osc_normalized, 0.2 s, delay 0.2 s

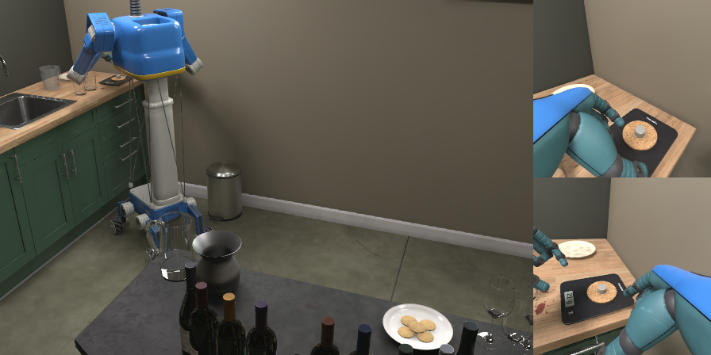R 492 -204 188, 11 52 -85, 98 -21 0, 70, tips 15 -12 123, 15 101 125, 6 44 74. L 568 -64 180, 5 -64 -77, -100 -8 0, 40, tips 15 -9 124, 15 -84 125, 6 -44 74. Base. Camera -2941 1530 1127, 69 -58 -44, -64 -77 0

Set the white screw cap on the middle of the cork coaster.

done
